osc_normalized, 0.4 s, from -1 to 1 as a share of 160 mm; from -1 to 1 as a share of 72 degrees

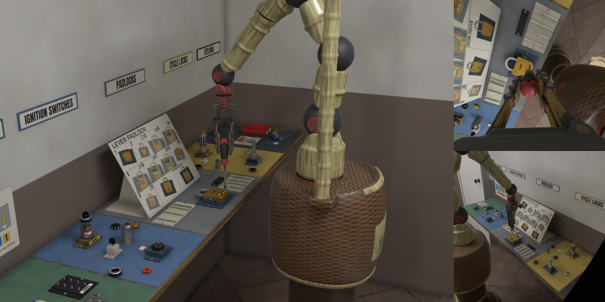R 411 -47 203, -1 0 -100, -90 -44 1, 31. Base. Camera -412 1736 892, 39 -86 -34, -91 -41 0

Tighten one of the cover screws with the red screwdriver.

[0.003, 0.002, -0.024, -0.001, 0.001, -0.088, 0.67, 0.000, 0.000, 0.000]
